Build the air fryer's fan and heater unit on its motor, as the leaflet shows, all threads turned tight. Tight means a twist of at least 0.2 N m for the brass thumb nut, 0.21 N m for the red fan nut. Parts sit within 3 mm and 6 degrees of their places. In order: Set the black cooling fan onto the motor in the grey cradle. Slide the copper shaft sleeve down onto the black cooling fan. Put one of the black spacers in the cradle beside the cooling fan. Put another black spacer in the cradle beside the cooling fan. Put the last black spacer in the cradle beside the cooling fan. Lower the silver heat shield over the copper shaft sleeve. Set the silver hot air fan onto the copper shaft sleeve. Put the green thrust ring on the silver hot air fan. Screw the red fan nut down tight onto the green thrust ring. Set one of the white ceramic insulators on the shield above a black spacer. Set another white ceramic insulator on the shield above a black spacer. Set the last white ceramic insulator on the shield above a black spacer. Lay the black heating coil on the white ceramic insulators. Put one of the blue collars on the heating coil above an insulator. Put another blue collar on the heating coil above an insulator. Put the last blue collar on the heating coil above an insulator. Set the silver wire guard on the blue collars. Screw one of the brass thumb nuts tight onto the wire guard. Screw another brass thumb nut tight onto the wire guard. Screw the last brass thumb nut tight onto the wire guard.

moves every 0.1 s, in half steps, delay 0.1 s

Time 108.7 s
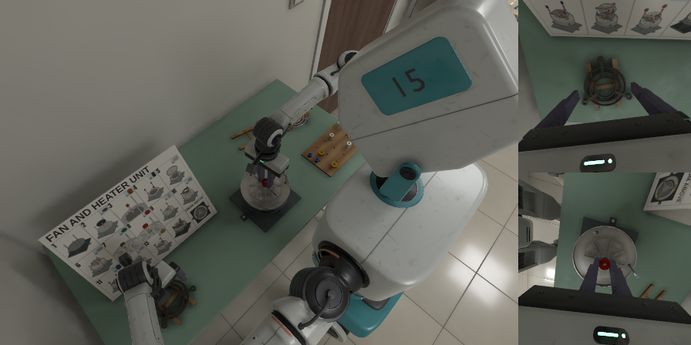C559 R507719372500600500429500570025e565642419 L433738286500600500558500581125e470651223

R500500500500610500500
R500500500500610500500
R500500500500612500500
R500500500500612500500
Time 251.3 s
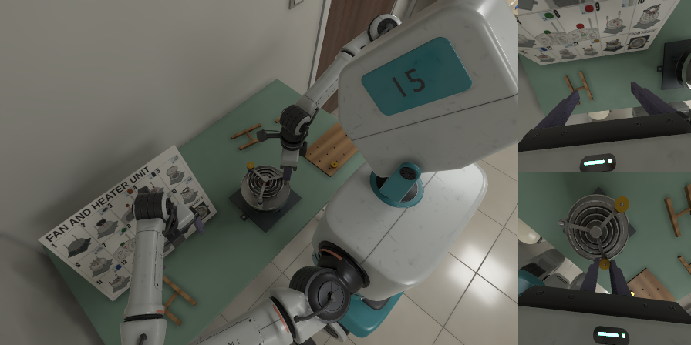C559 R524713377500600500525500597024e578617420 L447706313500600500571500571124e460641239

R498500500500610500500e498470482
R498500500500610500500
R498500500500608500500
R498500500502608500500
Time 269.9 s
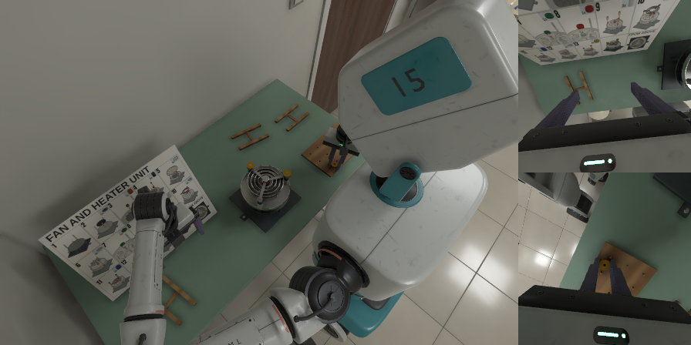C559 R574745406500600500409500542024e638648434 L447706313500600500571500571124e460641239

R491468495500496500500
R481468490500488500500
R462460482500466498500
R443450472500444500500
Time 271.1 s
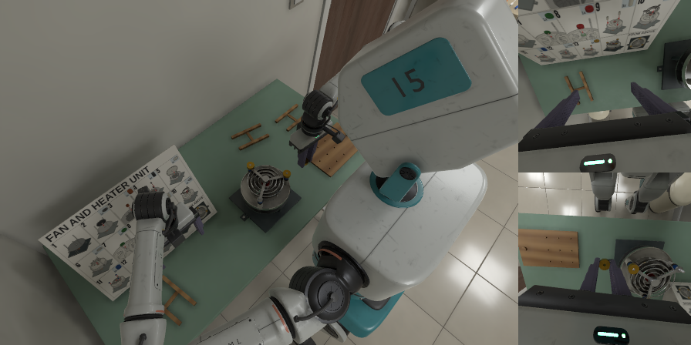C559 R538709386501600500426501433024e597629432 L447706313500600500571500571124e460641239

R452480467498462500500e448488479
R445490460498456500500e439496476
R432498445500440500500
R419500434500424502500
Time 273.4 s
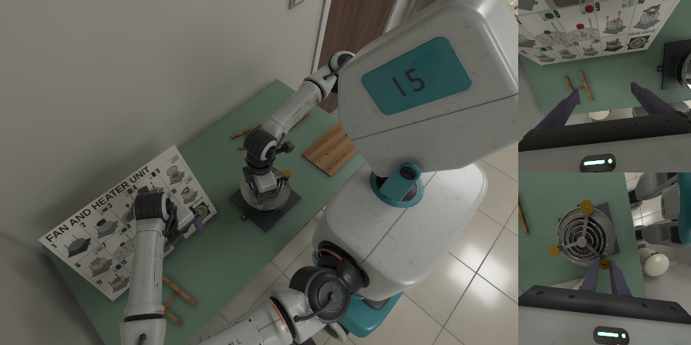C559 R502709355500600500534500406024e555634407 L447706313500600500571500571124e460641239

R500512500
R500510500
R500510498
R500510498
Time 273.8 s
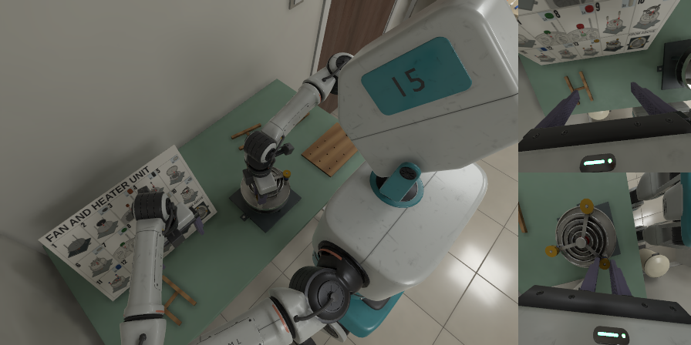C559 R502711355500600500535500406024e555635407 L447706313500600500571500571124e460641239

hold
R500500500
hold
hold
hold
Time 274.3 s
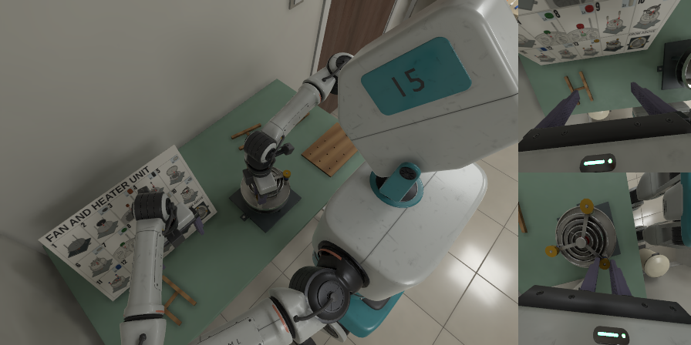C559 R502711355500600500535500406024e555635407 L447706313500600500571500571124e460641239

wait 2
R500492498
R500484498
R500480498
R500478498
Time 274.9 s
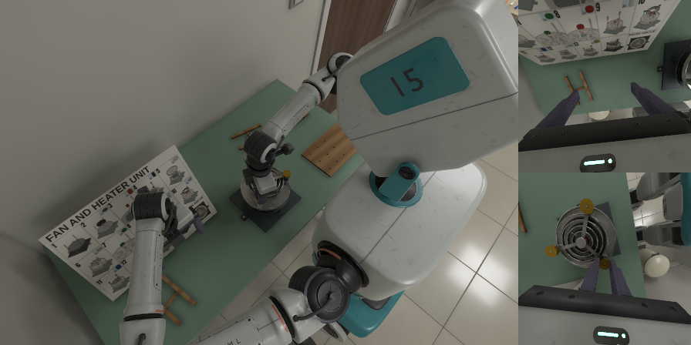C559 R502711355501600500535500406024e555635407 L447706313500600500571500571124e460641239

hold
hold
hold
hold
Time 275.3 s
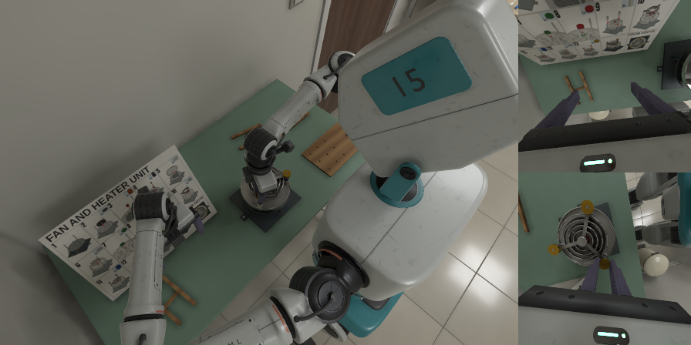C559 R502709355500600500535500406024e555633407 L447706313500600500571500571124e460641239

hold
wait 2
R498502500500502500500
R498506500
R500510500
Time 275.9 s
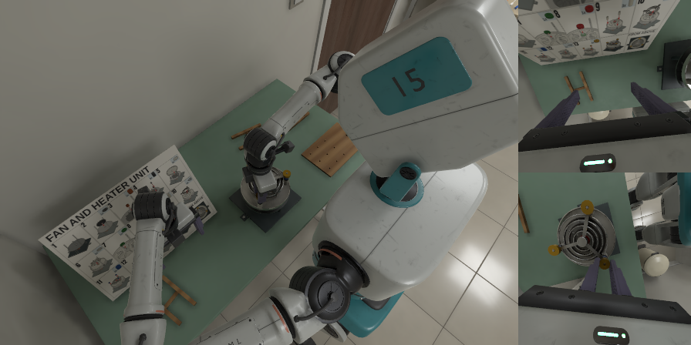C559 R502709355500600500534500406024e555634407 L447706313500600500571500571124e460641239

R500514498
R498512498
R500510498
R498510498
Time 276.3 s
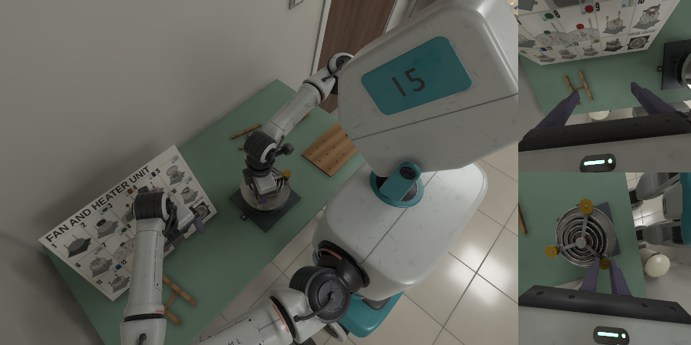C559 R502711355500600500534500406024e555635407 L447706313500600500571500571124e460641239

R498512498
R498500500
hold
hold
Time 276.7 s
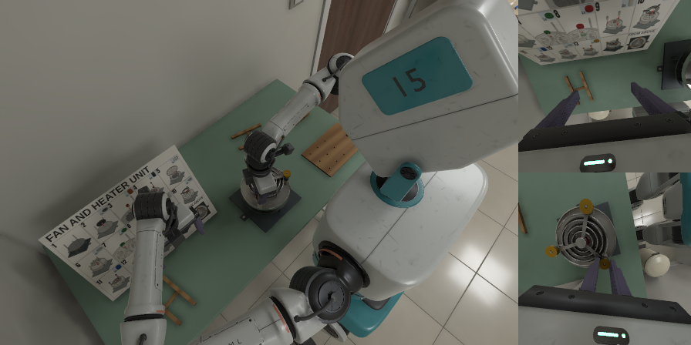C559 R502711355500600500534500406024e555635407 L447706313500600500571500571124e460641239

R498500498
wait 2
R498492498
R498486498
R498482498
R498480498
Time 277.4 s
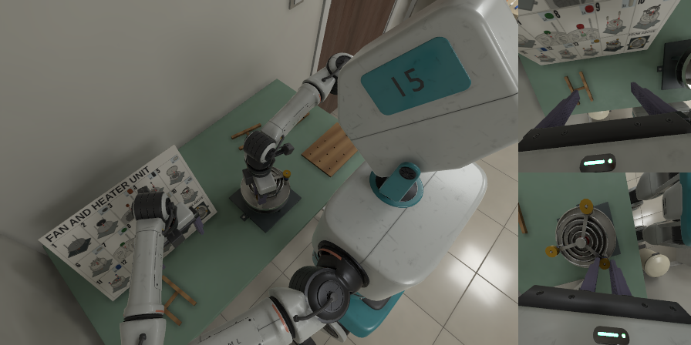C559 R502711355501600500534500406024e555635407 L447706313500600500571500571124e460641239

hold
hold
hold
hold
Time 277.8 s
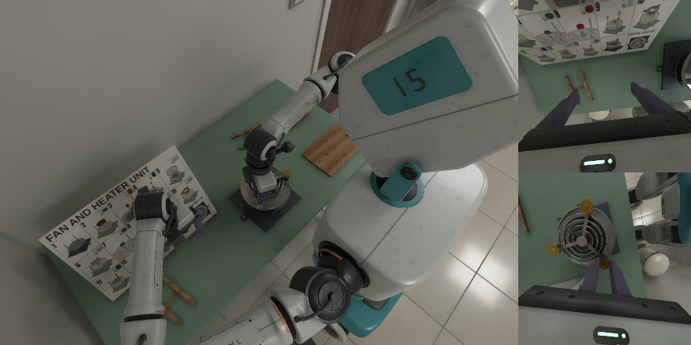C559 R502708354500600500534500406024e555634407 L447706313500600500571500571124e460641239

hold
R504500502
R506498503
R502502502
R500506500
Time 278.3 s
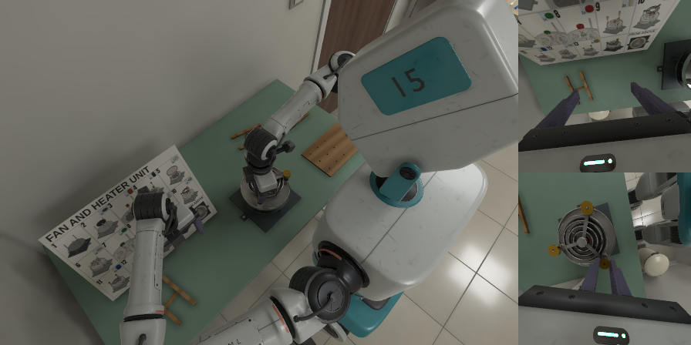C559 R502708355500600500534500406024e555634407 L447706313500600500571500571124e460641239

R500510500
R500516500
R500500500
R500500500500500500500
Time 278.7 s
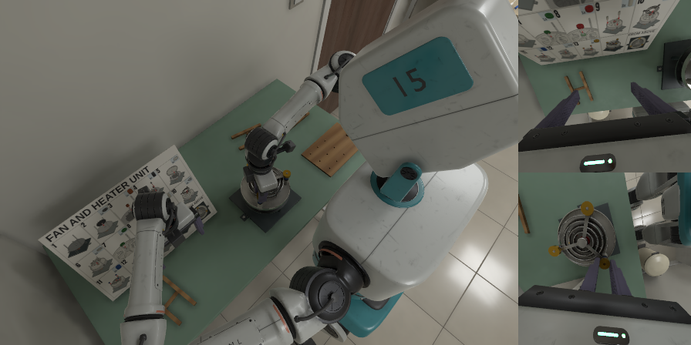C559 R502708355500600500534500406024e555634408 L447706313500600500571500571124e460641239

hold
hold
hold
hold
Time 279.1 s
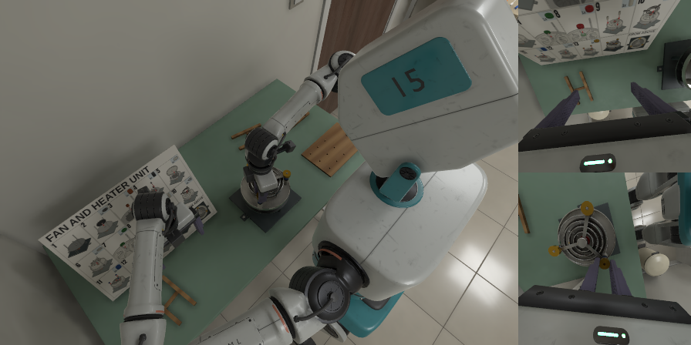C559 R502708355500600500534500406024e555634408 L447706313500600500571500571124e460641239

hold
R500498500
R500494500
hold
R500496500
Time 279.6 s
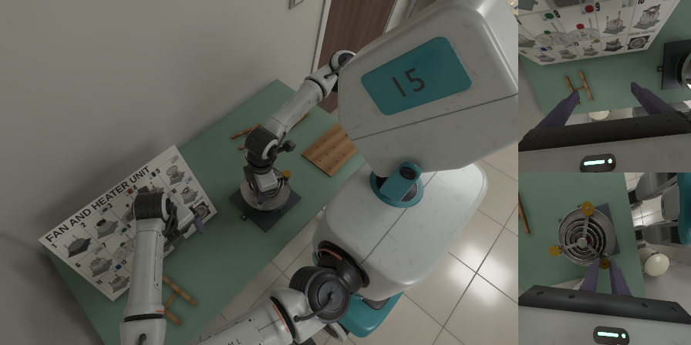C559 R502708355500600500534500406024e555633408 L447706313500600500571500571124e460641239

hold
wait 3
R498502498
R496506498
R498508498
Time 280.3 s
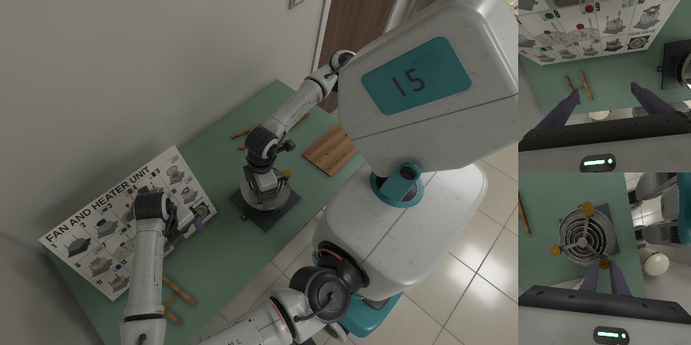C559 R502708355500600500534500406024e555634407 L447706313500600500571500571124e460641239

R500510500
R500510500
R500512500
R500512500
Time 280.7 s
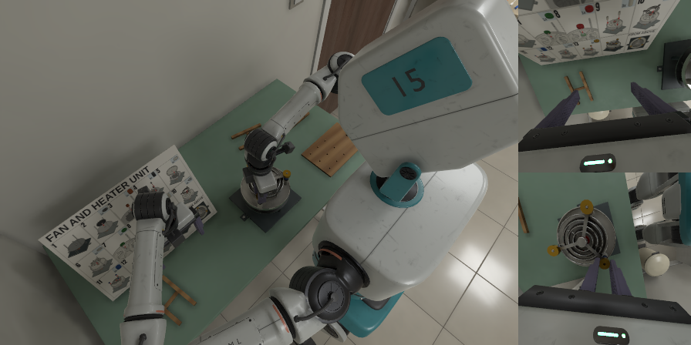C559 R502710355500600500534500406024e555634407 L447706313500600500571500571124e460641239

R500508500
hold
hold
R500502498500548500500
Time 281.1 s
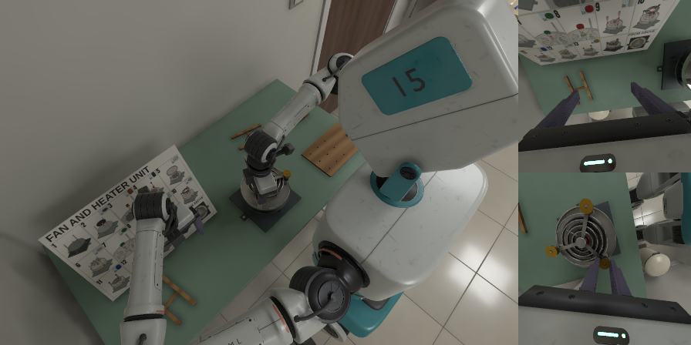C559 R502711355500600500534500406024e555635407 L447706313500600500571500571124e460641239

R500502498500594500500
R500502498500610500500
R500502498500612500500e499484494
R500502498500612500500
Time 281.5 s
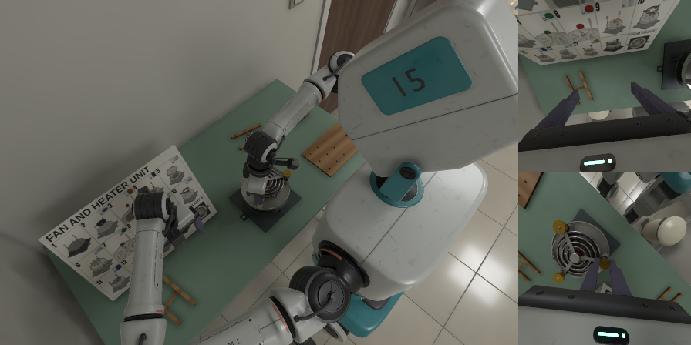C559 R502711355500600500458500409024e555632407 L447706313500600500571500571124e460641239

R498502498500610500500
R498502498500610500500e501478492
R498502498500612500500
R498502498500612500500
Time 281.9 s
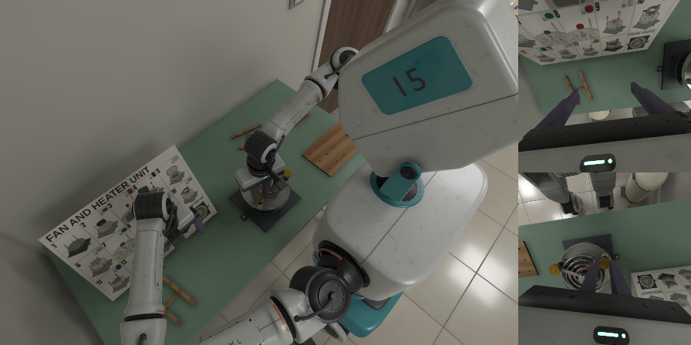C559 R502711355500600500407500462024e555629405 L447706313500600500571500571124e460641239

R498502498500610500500
R498502498500610500500
R498502498500610500500e501476488
R498502498500610502500
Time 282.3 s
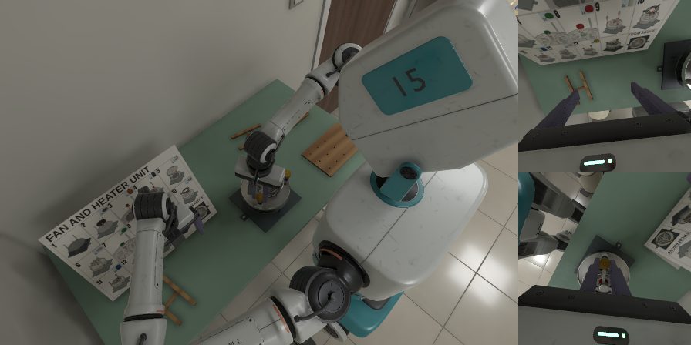C559 R502711355500600500411500545024e555625404 L447706313500600500571500571124e460641239

R498502498500612502500
R496502498500612500500
R496502498500610500500e502472482
R496502498500610502500
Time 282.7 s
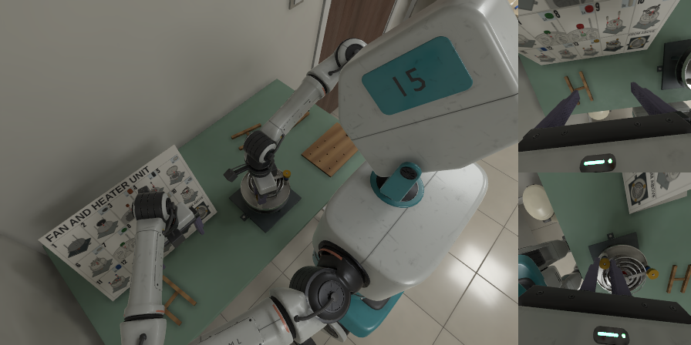C559 R502711355501600500475500597024e556620401 L447706313500600500571500571124e460641239

R498502500500612502500
R498502500500612502500
R498502500502610500500
R498502500502610500500
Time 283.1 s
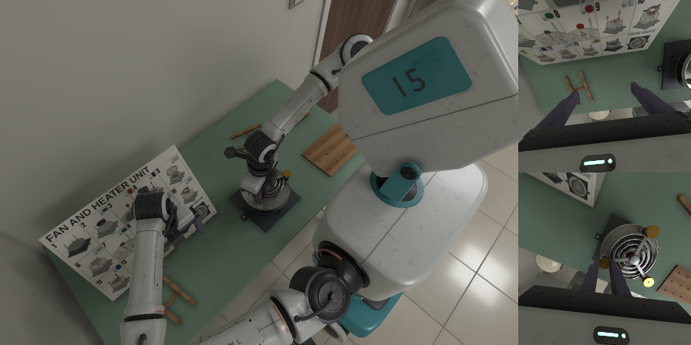C559 R502711355501600500565500576024e556612395 L447706313500600500571500571124e460641239

R498502500500610502500e502466464
R498502500502610500500
R498502500502612500500e499482476
R498502500500612502500
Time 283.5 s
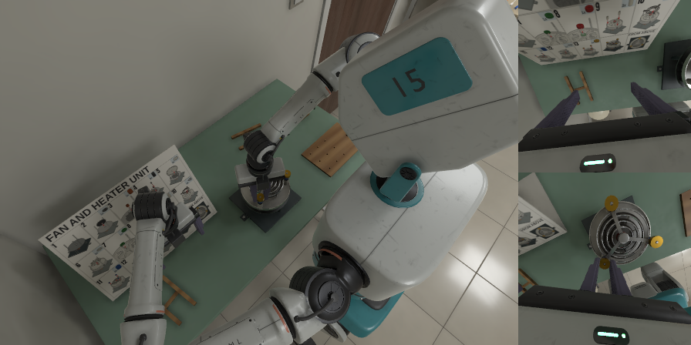C559 R502711355500600500600500500024e557606389 L447706313500600500571500571124e460641239

R498500500500602500510e502484480
R498500500502562500500
R498500500500522500500
hold
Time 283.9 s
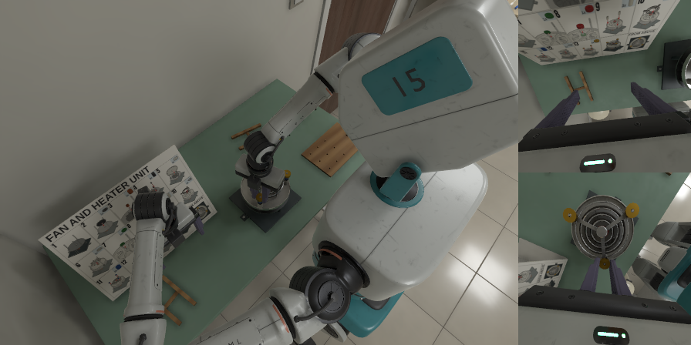C559 R502711355500600500588500453024e557604386 L447706313500600500571500571124e460641239

hold
hold
R502500500502492500500
R502500500502452500500
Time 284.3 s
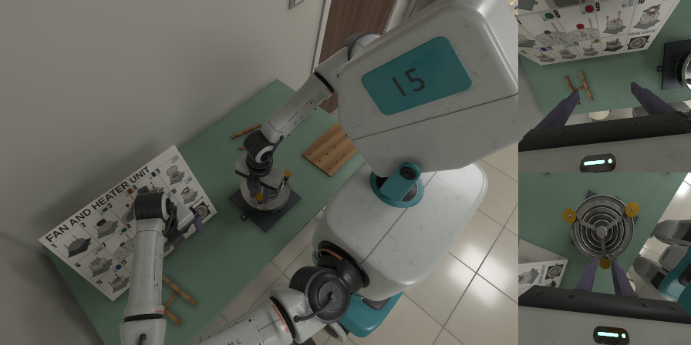C559 R502711355500600500589500454034e557604386 L447706313500600500571500571124e460641239

R500500500500410500500
R500500500498394500500
R500500500500392500500
R500500500500390500500
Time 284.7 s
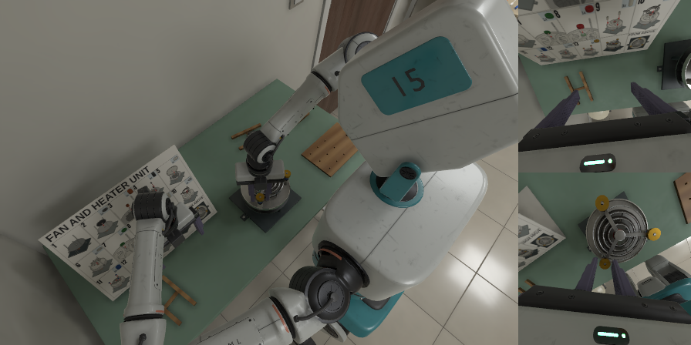C559 R502711355500600500596500528034e556610393 L447706313500600500571500571124e460641239

R500500500500390500500
R500502500500390500500
R500500500500390500500
R500500500498392500500
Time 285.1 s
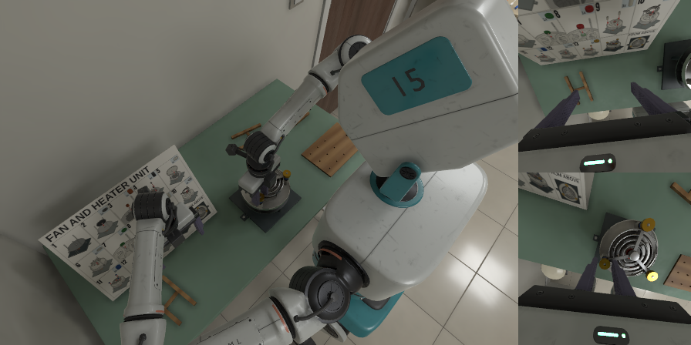C559 R502712355500600500552500586034e556615397 L447706313500600500571500571124e460641239

R500500500500392500500
R500500500500390500500
R500500498500390500500
R500502500500390500500
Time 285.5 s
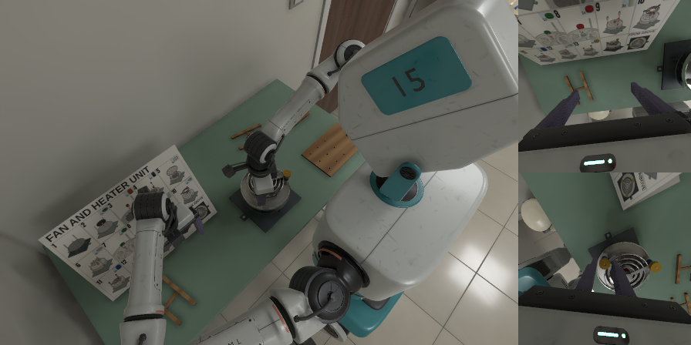C559 R502711355500600500471500596034e556621402 L447706313500600500571500571124e460641239

R500502500500390500500
R500500500500392500500e499518508
R500500500500392500500
R500500500500390500500
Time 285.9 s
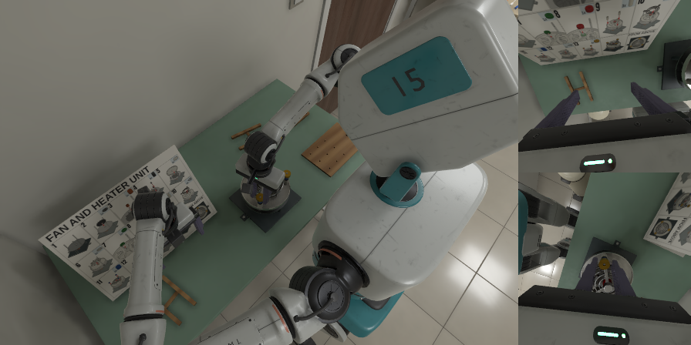C559 R502711355500600500409500542034e555627405 L447706313500600500571500571124e460641239

R500500500500390500500
R500500500500390498500
R500500500500390500500e498512502
R500500500500390500500
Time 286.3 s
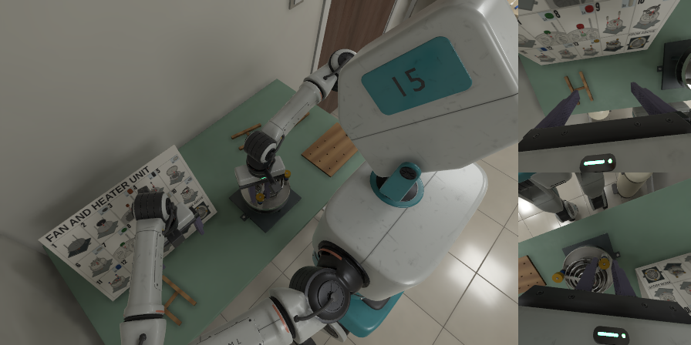C559 R502711355500600500409500459034e555632406 L447706313500600500571500571124e460641239

R500500500500390500500
R500500500500392500500
R500500500500392500500
R500500500500390500500
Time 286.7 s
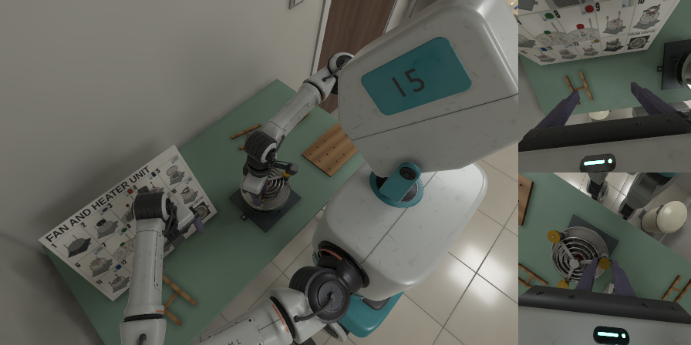C559 R502711355500600500480500402034e555636407 L447706313500600500571500571124e460641239

R500500500500398500466
R498500500500438500500
R500500500502478500500
hold
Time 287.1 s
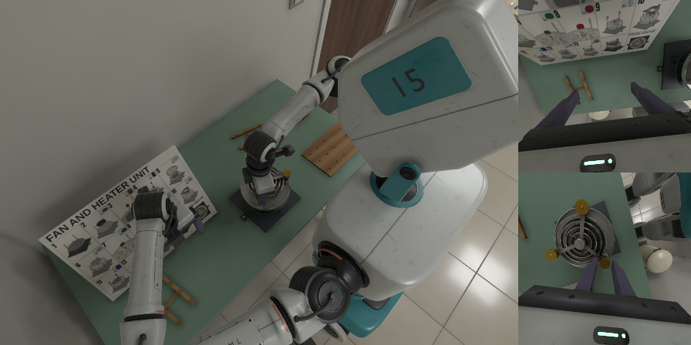C559 R502711355500600500529500404033e554638408 L447706313500600500571500571124e460641239

hold
hold
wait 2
R500500500500548500500e502490500
R500500500500594500500
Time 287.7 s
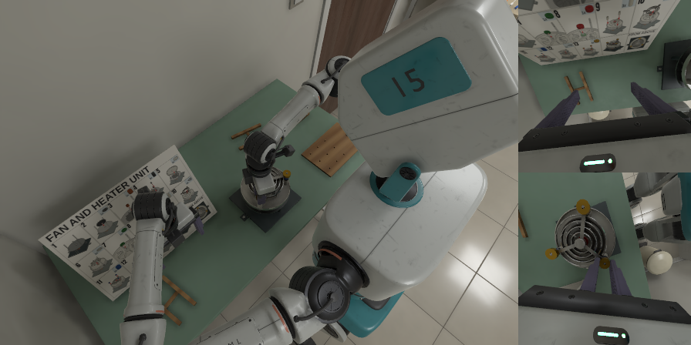C559 R502711355500600500524500403024e555637407 L447706313500600500571500571124e460641239

R500500500500608500500
R500500498500610500500
R500500498500610500500e502480496
R500500498500610500500
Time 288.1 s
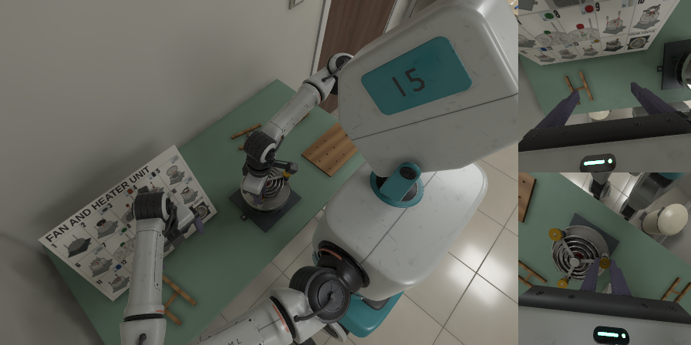C559 R502711355500600500453500412024e555635407 L447706313500600500571500571124e460641239

R500500498500610500500
R500500498500610500500
R500500498500608500500
R500500496500608500500
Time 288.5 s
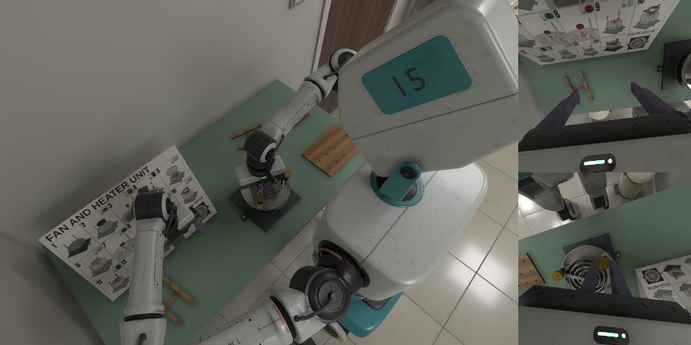C559 R502711355500600500403500477024e555631406 L447706313500600500571500571124e460641239

R498500496500610500500e501476490
R498500496500610500500
R498500496500610500500
R498500498500610502500
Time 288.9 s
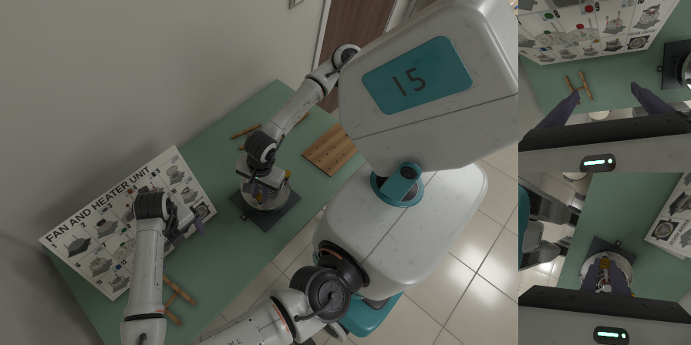C559 R502711355501600500424500565024e555625404 L447706313500600500571500571124e460641239

R496500498500610502500
R496500498500610500500
R496500498500610502500e500470480
R496500498502610502500
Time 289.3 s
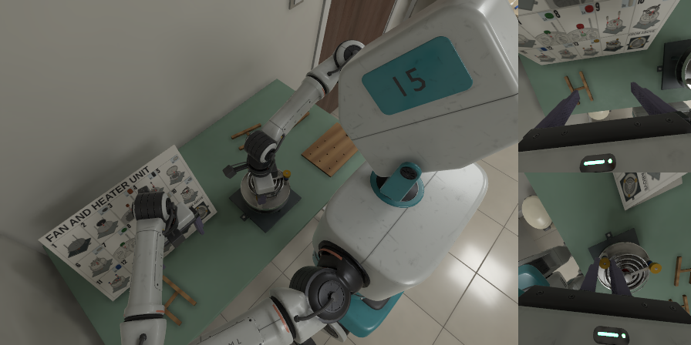C559 R502711355501600500488500599024e556622402 L447706313500600500571500571124e460641239

R496500498502610500500
R496500500500610500500
R496500500500610502500
R496500500502610502500
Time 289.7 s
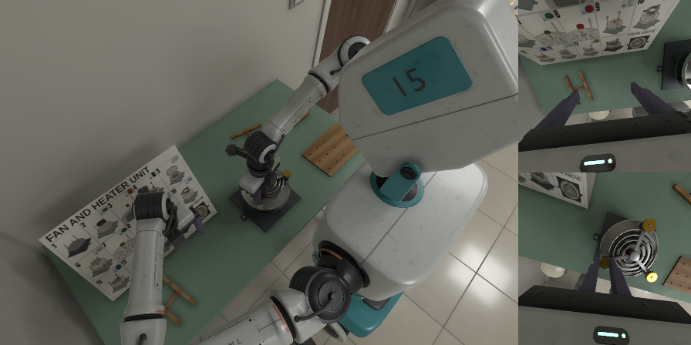C559 R502712355501600500567500575024e556616398 L447706313500600500571500571124e460641239

R496500500502608500500
R498500500500608500500e502466466
R498500500502610500500
R498500500502602500510
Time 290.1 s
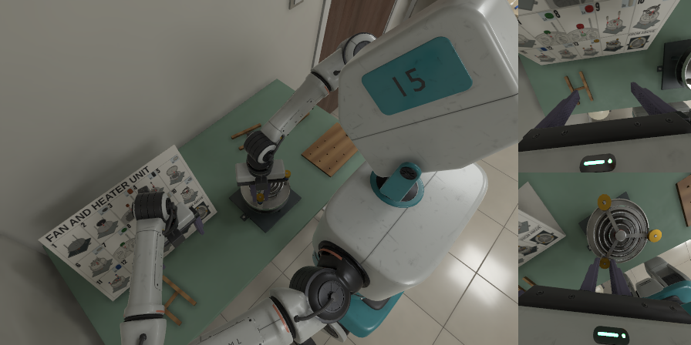C559 R502712355500600499600500500024e557609392 L447706313500600500571500571124e460641239

R498500502502564500500
hold
hold
hold
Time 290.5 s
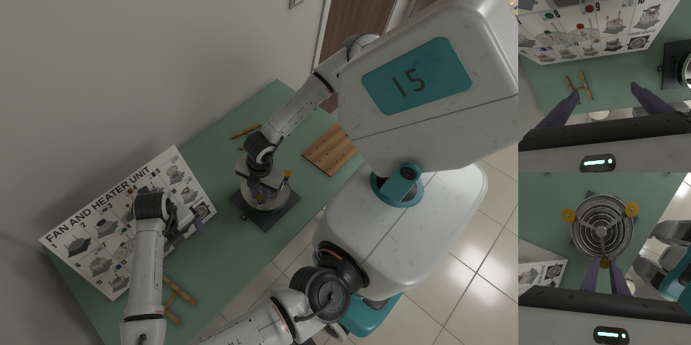C559 R502712355500600500588500452024e557605387 L447706313500600500571500571124e460641239

R500502500500500500500
R502500498500492500500
R502500500500452500500
R500500500500412500500
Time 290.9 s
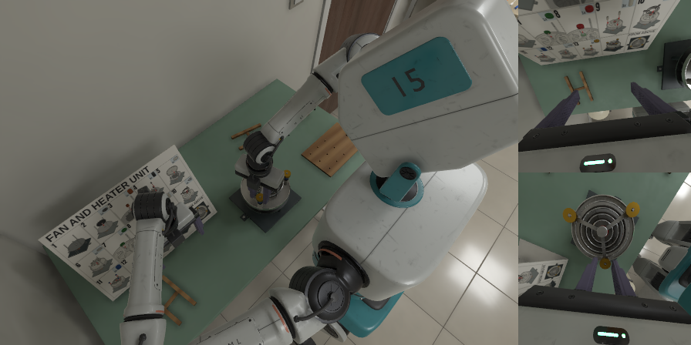C559 R502712355500600500591500459034e557606389 L447706313500600500571500571124e460641239

R500500500500394500500
R500500500500390500500
R500502500500390500500
R500500500500390500500
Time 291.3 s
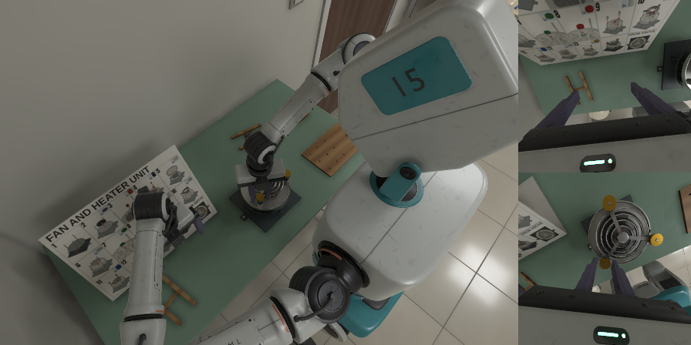C559 R502712355500600500596500528034e556611394 L447706313500600500571500571124e460641239

R500500500500392500500
R500500500500392500500
R500500500500390500500
R500500500500390500500
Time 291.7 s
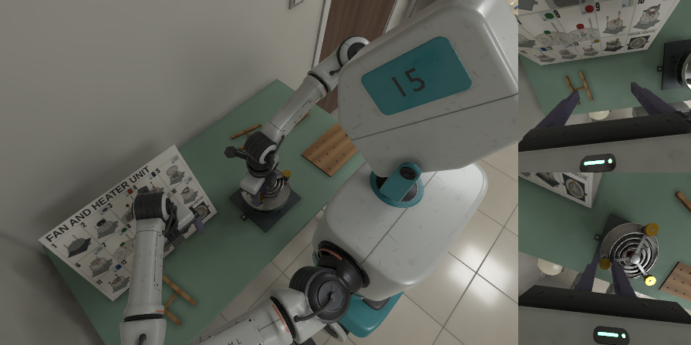C559 R502712355500600500533500594034e556619401 L447706313500600500571500571124e460641239

R500500500500390500500
R500502500500390500500
R500500500500392500500e499520510
R500500500500392500500
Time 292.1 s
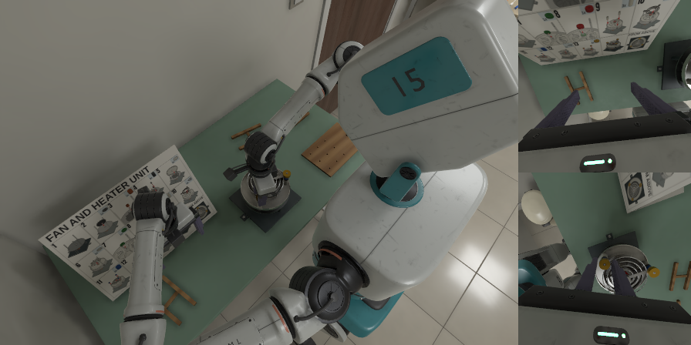C559 R502712355500600500451500587034e555625404 L447706313500600500571500571124e460641239

R500500500500390498500
R500500500500390500500
R500500500500390500500
R500500500500390500500e498514504
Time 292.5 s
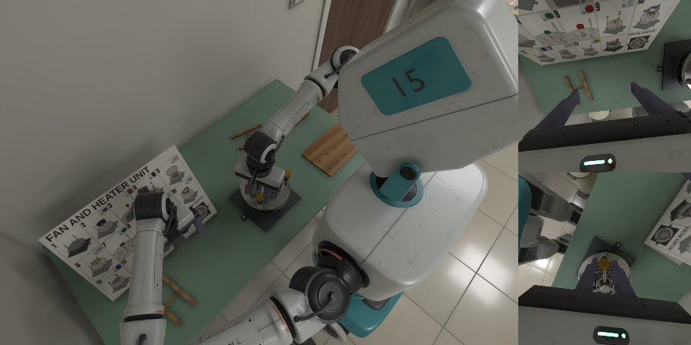C559 R502712355500600500405500532034e555629405 L447706313500600500571500571124e460641239

R500500500500390500500
R500500498500390500500
R500500500500392500500
R500500502500392500500
